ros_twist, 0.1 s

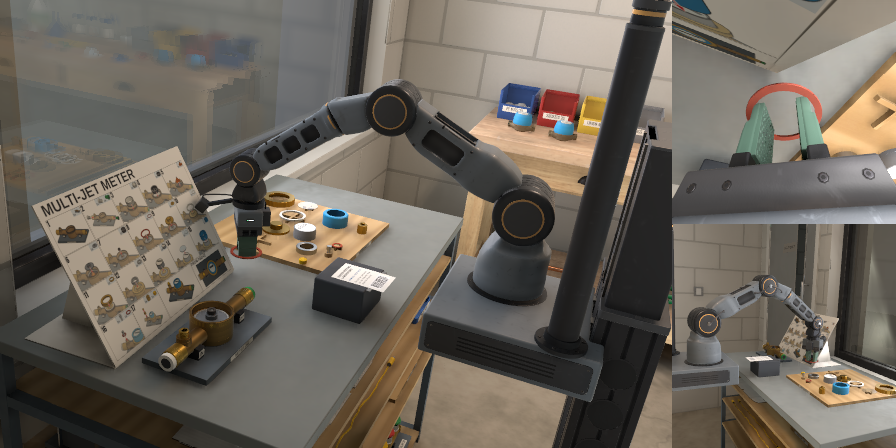R 622 58 59, 0 0 -100, 58 -82 0, 26. Base. Camera -25 1240 694, 32 -87 -38, -92 -39 10

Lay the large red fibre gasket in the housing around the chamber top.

twist: {linear: {x: -0.070, y: 0.223, z: 0.026}, angular: {x: 0.00, y: 0.00, z: 0.00}}
gripper: {position: 0.028}
cmd_vel: {linear: {x: 0.000, y: 0.000}, angular: {z: 0.00}}
